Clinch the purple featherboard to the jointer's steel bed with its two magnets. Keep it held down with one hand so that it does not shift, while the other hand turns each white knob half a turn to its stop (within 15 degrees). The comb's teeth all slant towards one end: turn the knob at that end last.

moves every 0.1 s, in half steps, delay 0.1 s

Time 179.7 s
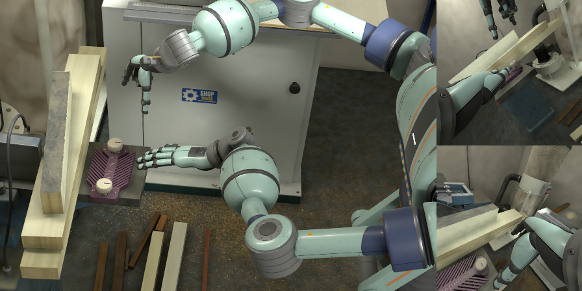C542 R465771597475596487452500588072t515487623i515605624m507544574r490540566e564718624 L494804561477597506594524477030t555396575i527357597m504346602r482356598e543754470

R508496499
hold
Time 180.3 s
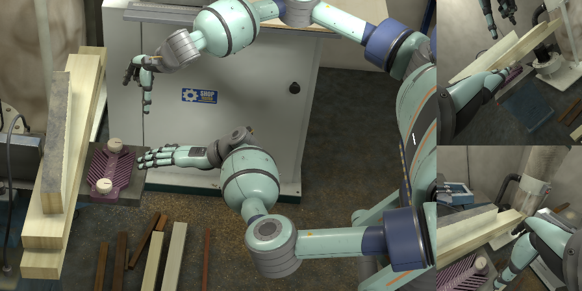C542 R466771597475596487452500588072t515487623i515605624m507544574r490540566e564718624 L494804561477597506594524477030t555396575i527357597m504346602r482356598e543754470

hold
hold
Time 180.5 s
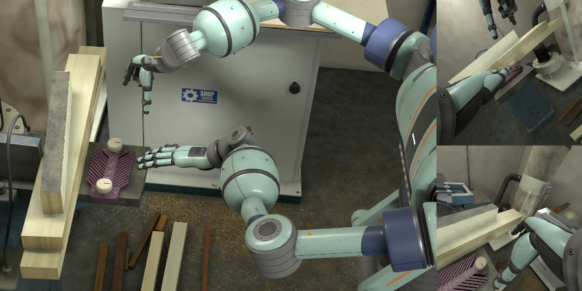C542 R466771597475596487452500588072t515487623i515605624m507544574r490540566e564718624 L494804561477597506594524477030t555396575i527357597m504346602r482356598e543754470

hold
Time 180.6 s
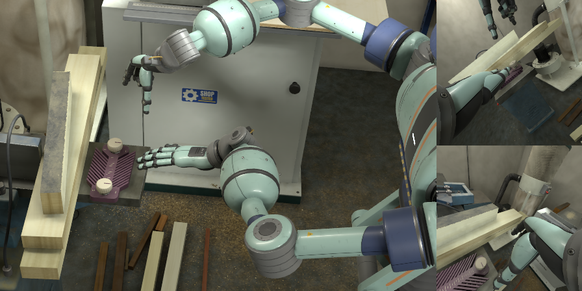C542 R466771597475596487452500588072t515487623i515605624m507544574r490540566e564718624 L494804561477597506594524477030t555396575i527357597m504346602r482356598e543754470

hold
hold
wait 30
done
